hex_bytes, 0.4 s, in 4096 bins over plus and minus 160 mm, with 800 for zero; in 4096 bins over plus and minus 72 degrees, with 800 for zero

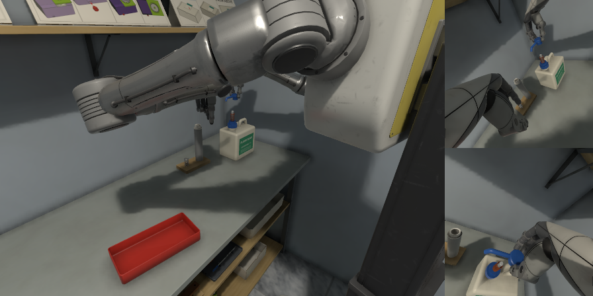R 64 280 1177, -1 100 3, -51 -3 86, 31, tips 15 28 134, 26 75 135, 6 75 135, -11 46 60. L -48 305 888, 10 99 3, 31 0 -95, 20, tips 14 -25 134, 16 -76 136, 6 -47 80, -11 -43 71. Base. Camera 629, 0 44 90, 100 0 0

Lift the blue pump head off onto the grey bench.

58B55B95C807807791D90800800800800800800800800800800800800AB146F84A800800800CD2800800800800800800800800800800800800800800800
